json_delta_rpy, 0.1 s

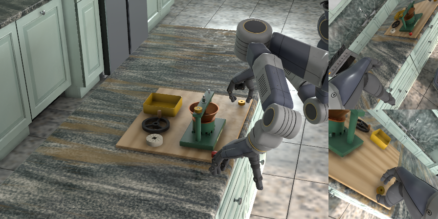R 369 -463 921, 0 1 -100, 98 -18 -1, 39, tips 15 20 124, 23 76 125, 6 73 125, -10 40 65, -21 38 58. L 369 289 1084, 0 1 -100, -82 57 0, 96, tips 15 12 123, 21 -105 124, 4 -106 125, -13 -107 122, -28 -104 102. Base. Camera 384 1392 1865, 14 -87 -47, -99 -14 -3

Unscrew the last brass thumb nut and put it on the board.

{"right": {"position": {"x": 5.9, "y": 12.9, "z": 13.2}, "rotation": {"roll": 0.0, "pitch": 0.0, "yaw": -0.3}, "grip": 0.40}}
